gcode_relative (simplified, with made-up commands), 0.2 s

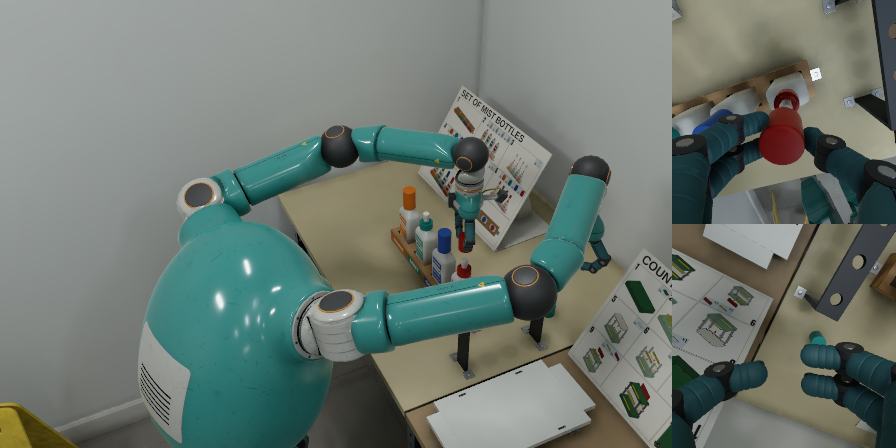R 585 -359 1033, 1 -1 -100, -21 98 -1, 22, tips 0 -20 129, 12 19 131, -12 19 130. L 498 -136 1023, 4 4 -100, -63 -77 -5, 23, tips 0 21 145, 12 -19 147, -12 -19 146. Base. Camera -435 -943 2078, 45 63 -63, 77 -63 -8

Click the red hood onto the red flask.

T1 G91 G1 X0.0 Y0.0 Z0.0 A0.0 B0.0 C0.0 S22.4
T2 G91 G1 X-0.2 Y-0.3 Z-24.5 A0.0 B0.0 C0.0 S7.7
